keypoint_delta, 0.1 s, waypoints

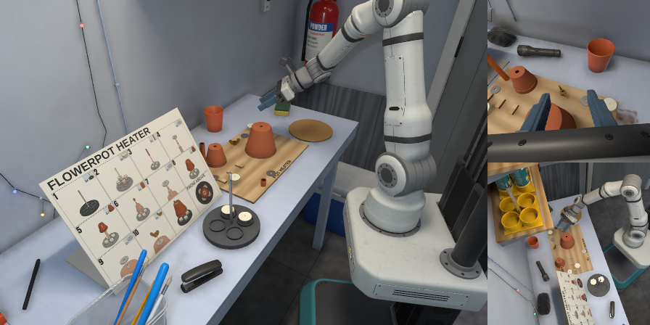R 67 526 1122, -80 59 10, 13 0 99, 52. Camera 1500, 0 57 82, 100 0 0

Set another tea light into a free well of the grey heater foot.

R501535527491493536513491531
